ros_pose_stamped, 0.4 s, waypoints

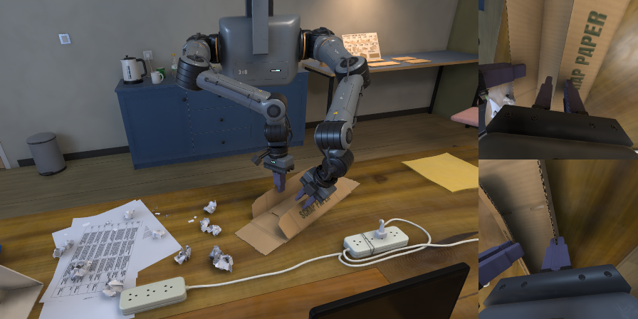R 470 46 61, 7 6 -100, -72 -68 -9, 2. L 542 114 54, -36 -35 -86, 62 60 -50, 25. Base. Camera 1355 -56 624, -89 -3 -45, -2 100 -4
right_pose: {position: {x: 0.4699, y: 0.0462, z: 0.0609}, orientation: {x: -0.917, y: 0.395, z: -0.019, w: 0.042}}
right_gripper: {position: 0.0019}
left_pose: {position: {x: 0.5422, y: 0.1137, z: 0.0537}, orientation: {x: -0.380, y: -0.887, z: 0.240, w: 0.103}}
left_gripper: {position: 0.0252}
base: {forward: 0.0000, left: 0.0000, turn_left: 0.000}

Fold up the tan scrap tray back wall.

right_pose: {position: {x: 0.4699, y: 0.0463, z: 0.0538}, orientation: {x: -0.917, y: 0.396, z: -0.023, w: 0.049}}
right_gripper: {position: 0.0000}
left_pose: {position: {x: 0.5358, y: 0.1090, z: 0.0446}, orientation: {x: -0.381, y: -0.885, z: 0.245, w: 0.104}}
left_gripper: {position: 0.0261}
